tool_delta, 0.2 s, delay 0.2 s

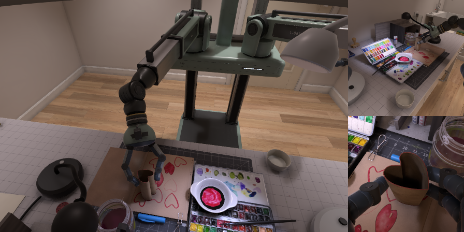R -76 474 302, 19 65 -73, -97 -1 -26, 39, tips 0 -29 146, 12 27 147, -12 28 147. L 519 249 472, -89 15 -44, -45 -4 89, 126, tips 0 75 145, 12 -74 147, -12 -74 147. Camera 561, 0 64 77, 100 0 0

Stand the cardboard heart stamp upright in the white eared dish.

R515487493499500501483t500511497i500493499m500494499 L500500500
